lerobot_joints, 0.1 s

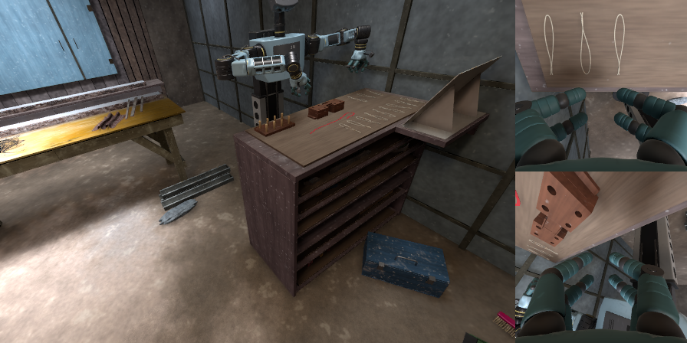R joints 90 60 -89 119 -54 71 3, 348 -85 1020, -29 57 -77, -68 -69 -25, 22, tips 19 -19 131, 19 19 131, -19 19 131, -19 -19 131. L joints 80 93 -68 129 -82 99 -54, 343 358 1025, 0 0 -100, 0 -100 0, 34, tips 19 25 109, 19 -25 110, -19 -25 110, -19 25 110. Torso joints 696. Base. Camera 1301 -957 1403, -71 41 -57, 55 83 -8
{"right_j1.pos": 90.4, "right_j2.pos": 60.0, "right_j3.pos": -89.3, "right_j4.pos": 119.5, "right_j5.pos": -54.3, "right_j6.pos": 70.5, "right_j7.pos": 3.5, "right_grip.pos": 20, "right_thumb_x.pos": 18.6, "right_thumb_y.pos": -19.2, "right_thumb_z.pos": 131.2, "right_index_x.pos": 18.6, "right_index_y.pos": 19.0, "right_index_z.pos": 131.0, "right_middle_x.pos": -18.6, "right_middle_y.pos": 19.0, "right_middle_z.pos": 131.0, "right_ring_x.pos": -18.6, "right_ring_y.pos": -18.9, "right_ring_z.pos": 131.0, "left_j1.pos": 80.4, "left_j2.pos": 93.3, "left_j3.pos": -68.1, "left_j4.pos": 128.6, "left_j5.pos": -81.8, "left_j6.pos": 99.1, "left_j7.pos": -53.9, "left_grip.pos": 30, "left_thumb_x.pos": 18.6, "left_thumb_y.pos": 25.1, "left_thumb_z.pos": 109.4, "left_index_x.pos": 18.6, "left_index_y.pos": -25.1, "left_index_z.pos": 109.6, "left_middle_x.pos": -18.6, "left_middle_y.pos": -25.1, "left_middle_z.pos": 109.6, "left_ring_x.pos": -18.6, "left_ring_y.pos": 25.1, "left_ring_z.pos": 109.6, "t1.pos": 695.8, "forward.pos": 0.0, "left.pos": 0.0, "turn_left.pos": 0.0}

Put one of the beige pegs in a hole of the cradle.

{"right_j1.pos": 94.0, "right_j2.pos": 67.7, "right_j3.pos": -86.4, "right_j4.pos": 127.6, "right_j5.pos": -69.7, "right_j6.pos": 87.0, "right_j7.pos": -16.0, "right_grip.pos": 19, "right_thumb_x.pos": 18.6, "right_thumb_y.pos": -19.2, "right_thumb_z.pos": 131.7, "right_index_x.pos": 18.6, "right_index_y.pos": 18.8, "right_index_z.pos": 131.4, "right_middle_x.pos": -18.6, "right_middle_y.pos": 19.0, "right_middle_z.pos": 131.0, "right_ring_x.pos": -18.6, "right_ring_y.pos": -19.0, "right_ring_z.pos": 131.1, "left_j1.pos": 80.3, "left_j2.pos": 93.2, "left_j3.pos": -68.1, "left_j4.pos": 128.6, "left_j5.pos": -82.0, "left_j6.pos": 99.0, "left_j7.pos": -53.9, "left_grip.pos": 31, "left_thumb_x.pos": 18.6, "left_thumb_y.pos": 25.0, "left_thumb_z.pos": 109.5, "left_index_x.pos": 18.6, "left_index_y.pos": -25.4, "left_index_z.pos": 109.7, "left_middle_x.pos": -18.6, "left_middle_y.pos": -25.4, "left_middle_z.pos": 109.7, "left_ring_x.pos": -18.6, "left_ring_y.pos": 25.4, "left_ring_z.pos": 109.7, "t1.pos": 696.4, "forward.pos": -0.2, "left.pos": 0.0, "turn_left.pos": 0.0}
